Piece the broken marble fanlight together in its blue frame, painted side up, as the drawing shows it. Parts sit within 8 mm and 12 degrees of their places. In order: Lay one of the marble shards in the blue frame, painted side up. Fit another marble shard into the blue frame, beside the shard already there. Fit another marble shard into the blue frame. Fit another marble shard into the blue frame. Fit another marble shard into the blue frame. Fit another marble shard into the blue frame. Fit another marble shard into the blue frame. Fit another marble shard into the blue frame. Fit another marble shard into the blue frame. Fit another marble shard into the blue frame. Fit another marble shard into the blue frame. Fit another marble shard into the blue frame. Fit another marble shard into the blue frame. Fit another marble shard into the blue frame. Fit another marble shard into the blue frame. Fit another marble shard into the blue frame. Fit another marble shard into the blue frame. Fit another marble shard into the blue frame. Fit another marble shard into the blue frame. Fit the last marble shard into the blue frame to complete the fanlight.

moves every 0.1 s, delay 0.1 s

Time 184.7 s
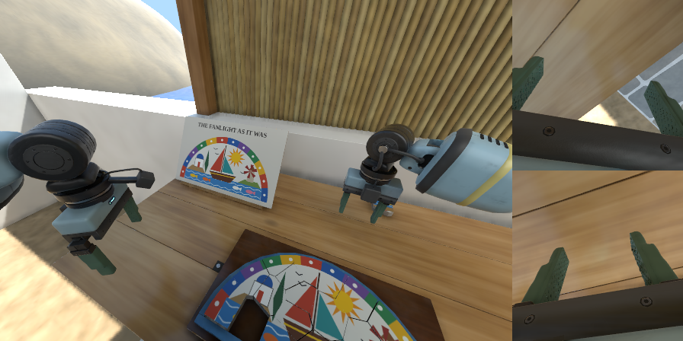C533 R571592333499600500589500454068e615545270 L430582304500600501515501401110e366531261

R550501529500499499500
R549500529
R545504527501499499500
R540508524
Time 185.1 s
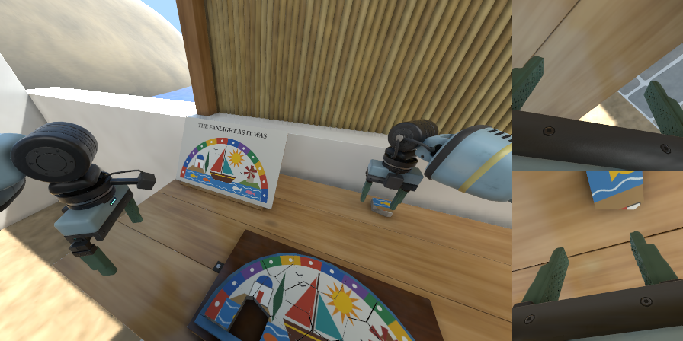C533 R592593346499600499589500455068e614545272 L430582304500600500515500401110e366531261

R527513517501499499500
R514515510
R505510505
hold
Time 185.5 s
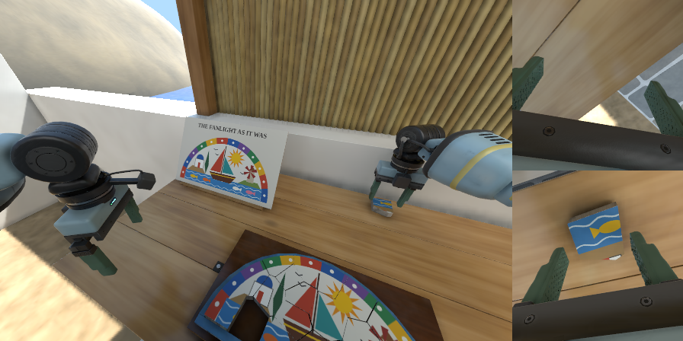C533 R602597352500600500590500456068e609547275 L430582304500600500515500401110e366531261

R500500500500500500500
hold
hold
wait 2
R499505501500499500500
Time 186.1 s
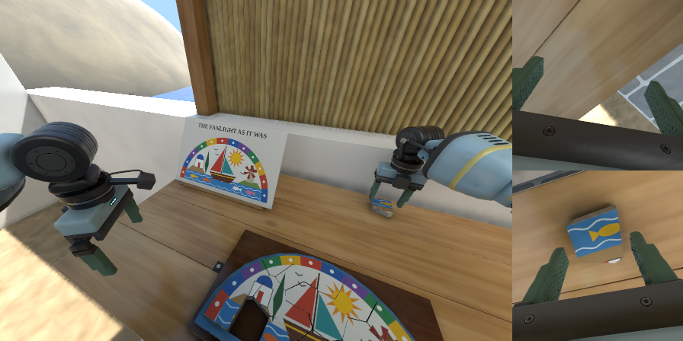C533 R603598352500600500590500456068e609547275 L430582304500600500515500401110e366531261

R499510501
R499511501500499500500
R500508500
hold
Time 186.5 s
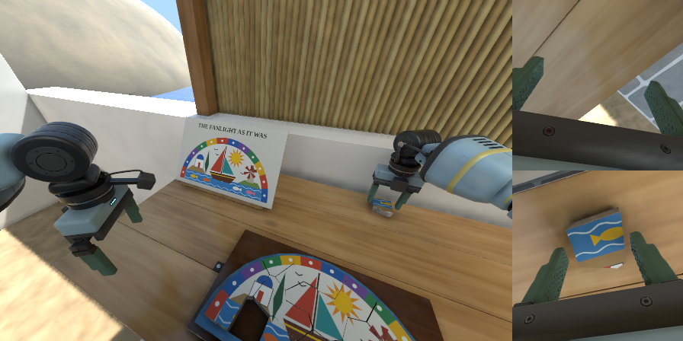C533 R603601353500600501590500457068e609548275 L430582304500600500515500401110e366531261

R500501500
R500500500500500500462
hold
hold
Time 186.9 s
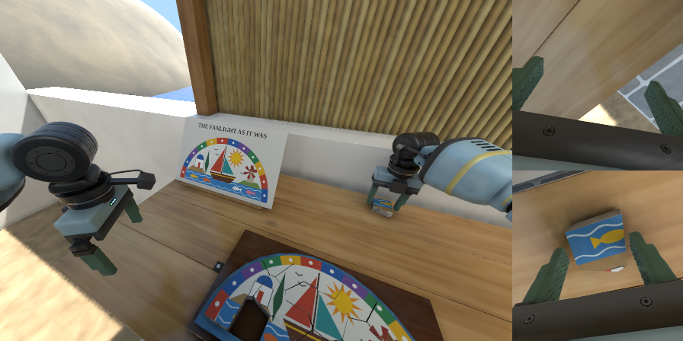C533 R603602353500600500590500457060e609549275 L430582304500600500515500401110e366531261

hold
hold
hold
R499487500
R497475499500499500500
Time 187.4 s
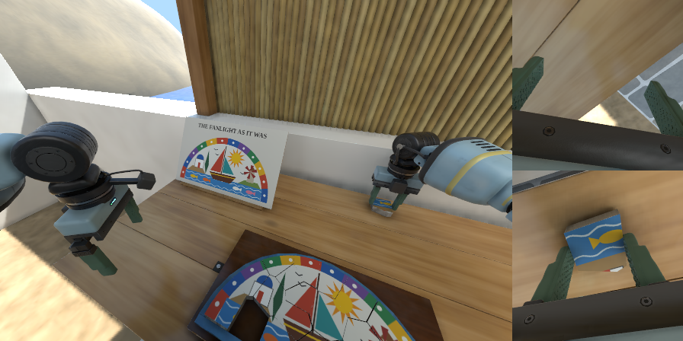C533 R603602353500600500590500457054e609549275 L430582304500600500515500401110e366531261

R486468490500491500500
R472471480500481500500
R461481472500473501500
R453492467499467501500
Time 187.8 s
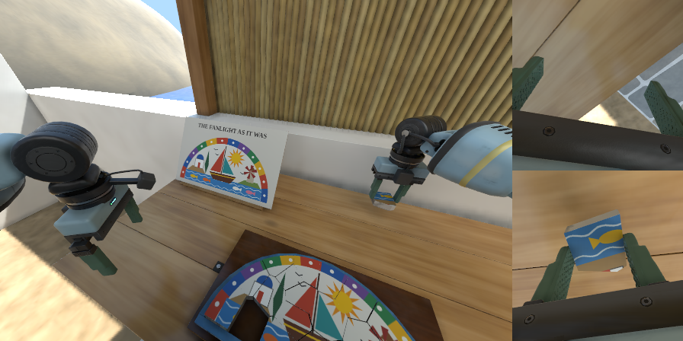C533 R594590347501600501597500476054e613544273 L430582304500600500515500401110e366531261

R450498464499463500500e510498492
R449500464499460500500e506498495
R449500463499457501500e503500497
R449499464499455501500
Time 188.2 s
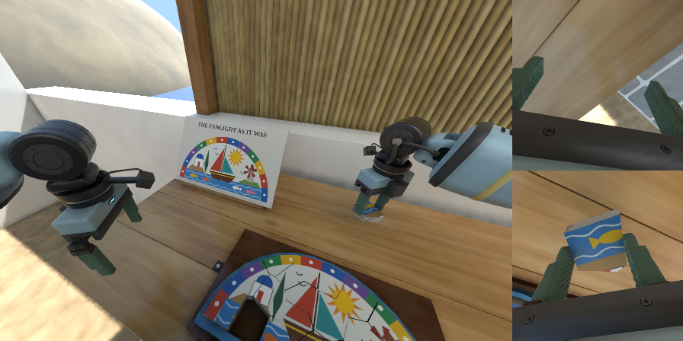C533 R573588331501600500595499532054e618543268 L430581304500600500515500401110e366531260

R449499464499454501500
R449500464499453501500
R449500464499452501500
R450500464499452500500e483499514
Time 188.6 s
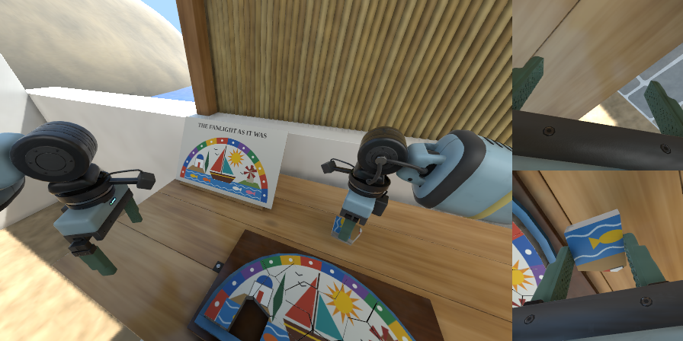C533 R552589316500600500552500585054e615544270 L430582304500600500515500401110e366531261

R449500464500452500500e477497517
R449499465500453501500e474499518
R450499465499456501500e470501519
R450500465499457500500e464499520
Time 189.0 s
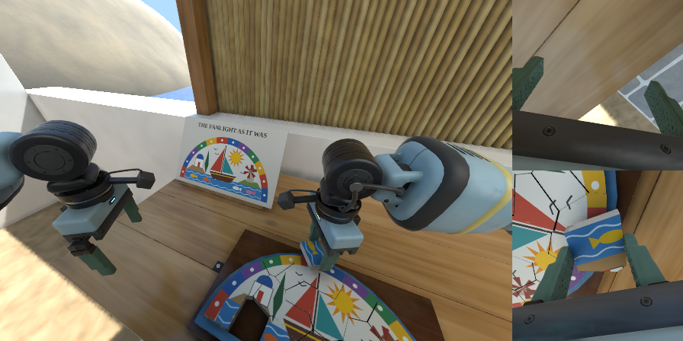C533 R533588302500600501492499600054e606543277 L430582304500600500515500401110e366531260

R450500465500459500500
R450500465500463501500
R453501466499468501500
R457502470499473500500
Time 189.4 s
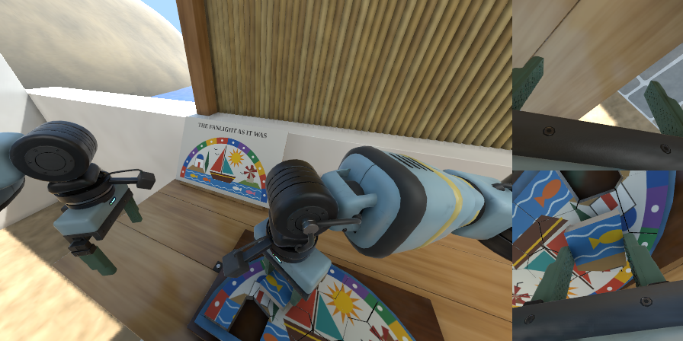C533 R511589286500600500435500576054e588543286 L430582304500600500515500401110e366531261

R468505478500480500500
R480508486500487501500
R491506493500494501500
hold
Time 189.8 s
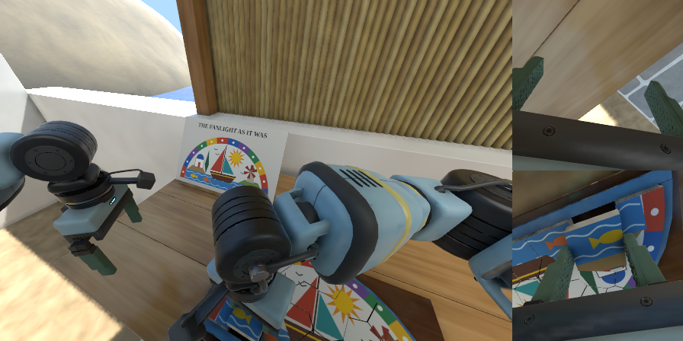C533 R496592276500600500414500551054e573545290 L430582304500600500515500401110e366531261

hold
hold
R500500500
R501502501500499500500
R501504501
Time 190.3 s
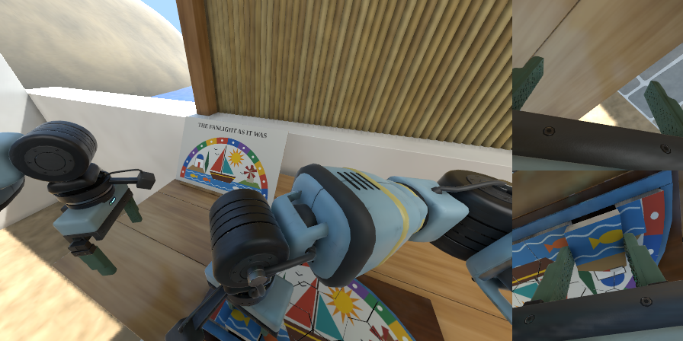C533 R496592276500600500414500551054e572545290 L430582304500600500515500401110e366531261

R501505500
R500505500
R500504500
R500504500
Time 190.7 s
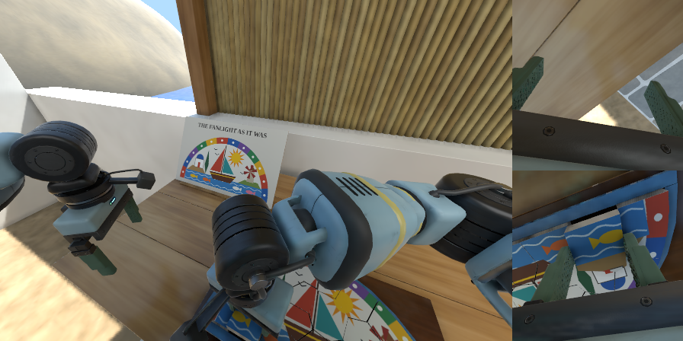C533 R496594276500600500413500550054e573546290 L430582304500600500515500401110e366531261

R500504500
R500504500
R500504500
R500504500
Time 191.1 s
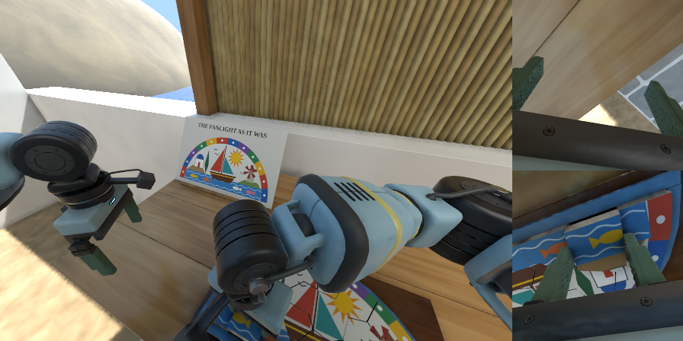C533 R496596276500600500413500550054e573547290 L430582304500600500515500401110e366531260

R500504500
R500503500
hold
R500500500
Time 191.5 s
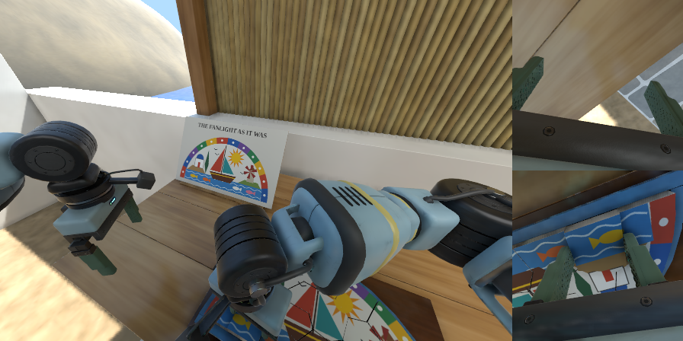C533 R496598276500600500413500550054e573549290 L430582304500600500515500401110e366531260

hold
hold
R500500500500500500510
R500500500500500500507
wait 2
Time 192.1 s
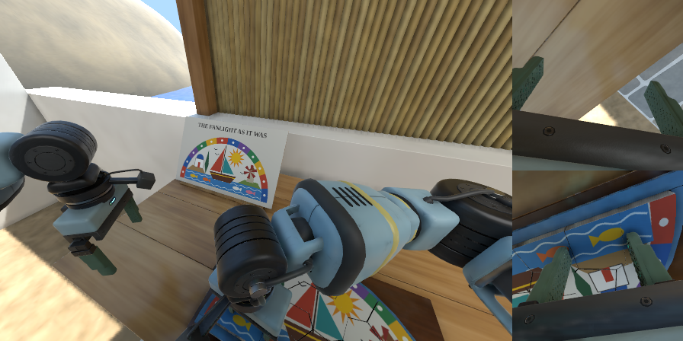C533 R496598276500600500413500550061e573549290 L430582304500600500515500401110e366531261

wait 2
R500491500
R501481500500501500500
R506468500500504500500
R515459500500508500540e515475497
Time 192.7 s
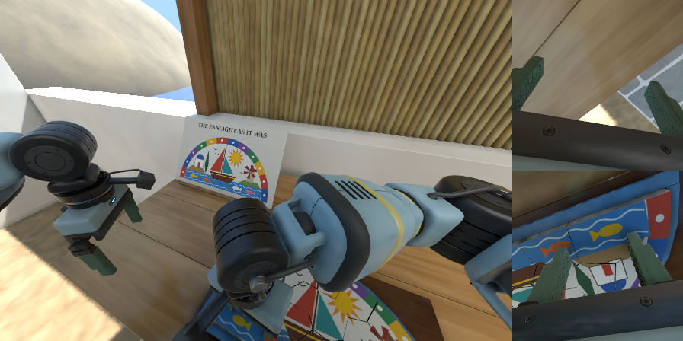C533 R496594276500600500414500551061e573546290 L430582304500600500515500401110e366531260

R531462500500512500540e530474492
R545471499500515499539e544484488
R554483500499517500500e552494482
R558494500499518500500e558500476
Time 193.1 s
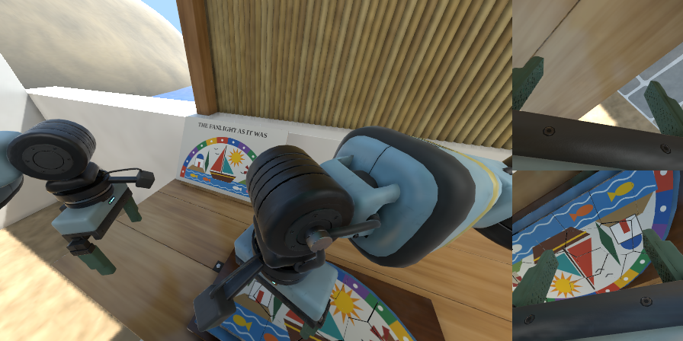C533 R506579276500600500422500562092e585537286 L430581304500600501515501401110e366531260

R558499500500519499500
R558501499500519499500
R559501500499520500500
R559500500499520500500
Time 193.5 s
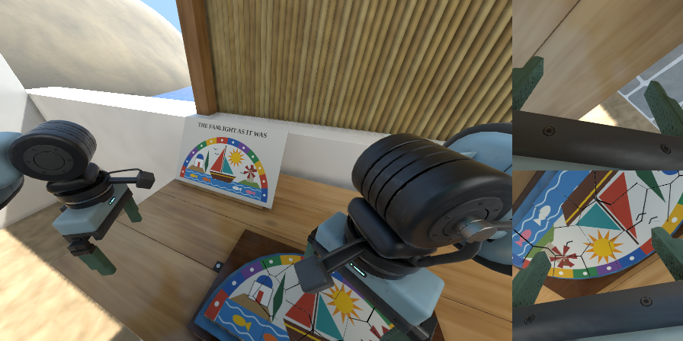C533 R531577276500600500442500581110e610538274 L430582304500600500515500401110e366531260

R559500500500519499500e548505449
R558500500500519499500e541503446
R558500500500518499500e536505444
R558500500500517499500e528506445
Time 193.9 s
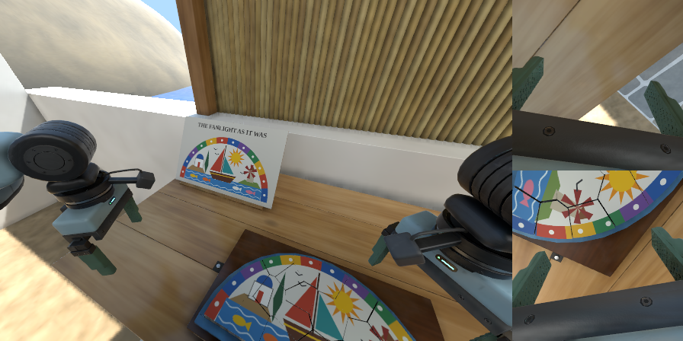C533 R560577276499600500471500596110e631541252 L430582304500600500515500401110e366531260

R555500500500515499500e522505449
R549500500500512499500
R537500500500508499500
R525500500500505499500
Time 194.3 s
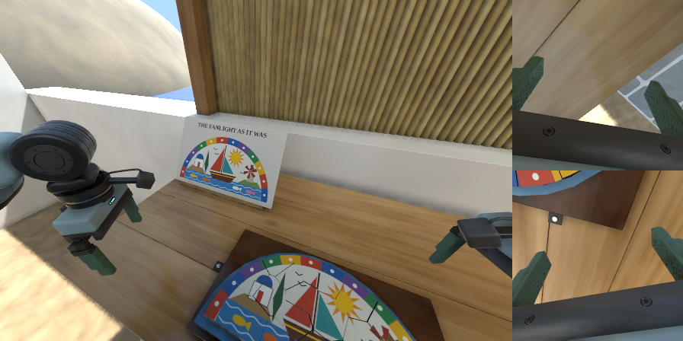C533 R583576276500600500494500600110e641543229 L430582304500600500515500401110e366531260

R513500500
R504500500500501500500
hold
hold
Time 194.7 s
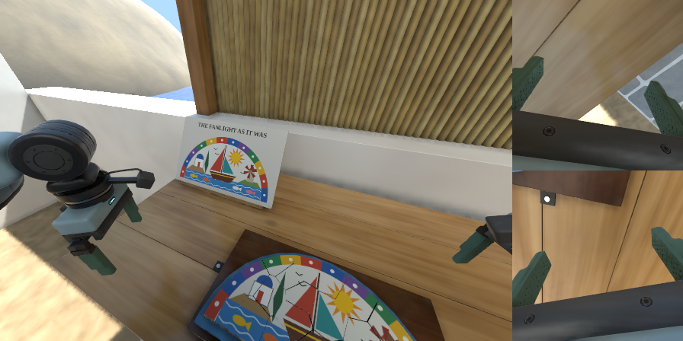C533 R590576276500600500498500600110e643544223 L430581304500600500515500401110e366531260

hold
hold
hold
hold
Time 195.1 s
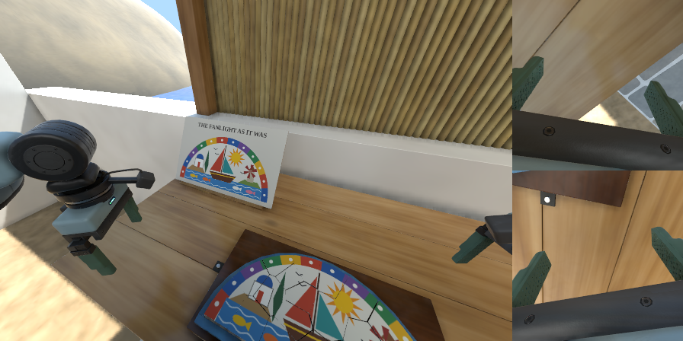C533 R590576276500600500499500600110e643544223 L430581304500600500515500401110e366531260

hold
hold
hold
hold
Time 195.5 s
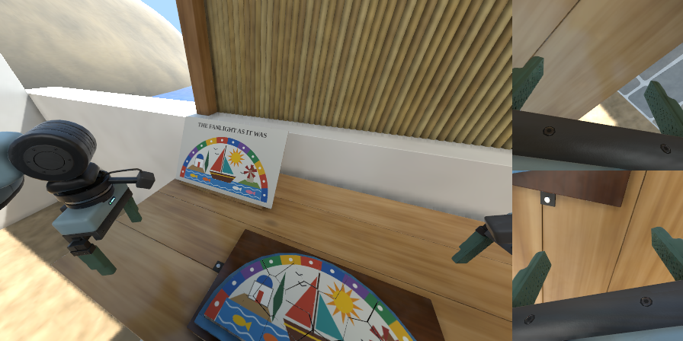C533 R590576276500600500499500600110e643544223 L430581304500600500515500401110e366531260

done
